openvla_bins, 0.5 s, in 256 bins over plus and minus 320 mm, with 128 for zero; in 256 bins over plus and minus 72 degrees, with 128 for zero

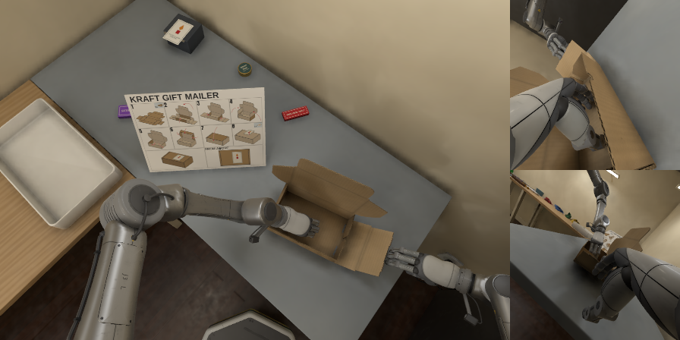R 440 293 916, -38 13 92, -81 -53 -26, 69, tips 12 8 134, 24 94 135, 6 93 135, -11 95 131. L 139 180 1008, 15 7 99, -93 -34 16, 71, tips 12 -13 134, 24 -107 134, 6 -93 135, -12 -94 131. Base. Camera 1026, -2 -35 -93

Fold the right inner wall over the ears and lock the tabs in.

113 118 123 133 120 131 136 128 133 128 128 124 128 128 126 128 128 125 128 128 128 128 128 128 128 168 128 128 128 128 128 128 128 128 128 128 128 128 128 128 128
